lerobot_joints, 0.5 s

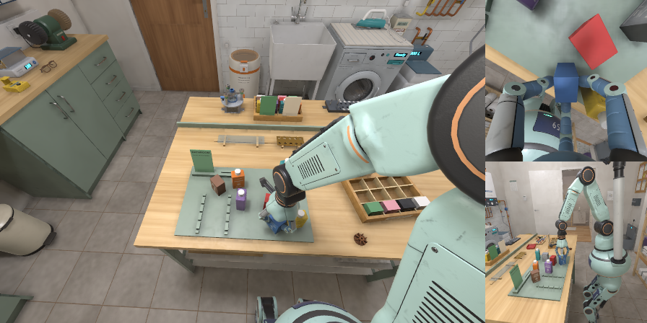R joints -20 12 137 -6 24 107, 291 111 75, 0 0 -100, 15 -99 0, 41, tips 0 -29 146, 25 14 146, -25 14 146. Torso joints 288. Base. Camera 47 214 683, 62 3 -78, 5 -100 0
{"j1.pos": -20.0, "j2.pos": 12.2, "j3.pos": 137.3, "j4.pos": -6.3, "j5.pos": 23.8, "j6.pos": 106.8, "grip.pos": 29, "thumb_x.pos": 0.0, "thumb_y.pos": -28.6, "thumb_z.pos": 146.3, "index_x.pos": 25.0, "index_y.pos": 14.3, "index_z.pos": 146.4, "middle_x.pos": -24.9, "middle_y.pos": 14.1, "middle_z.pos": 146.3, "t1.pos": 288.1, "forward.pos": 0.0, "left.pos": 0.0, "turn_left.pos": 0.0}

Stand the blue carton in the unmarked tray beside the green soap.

{"j1.pos": -20.0, "j2.pos": 8.7, "j3.pos": 136.8, "j4.pos": -5.4, "j5.pos": 27.8, "j6.pos": 105.9, "grip.pos": 17, "thumb_x.pos": 0.0, "thumb_y.pos": -20.4, "thumb_z.pos": 143.7, "index_x.pos": 15.3, "index_y.pos": 8.6, "index_z.pos": 142.7, "middle_x.pos": -15.2, "middle_y.pos": 8.6, "middle_z.pos": 142.6, "t1.pos": 288.2, "forward.pos": -0.1, "left.pos": -0.2, "turn_left.pos": 0.0}
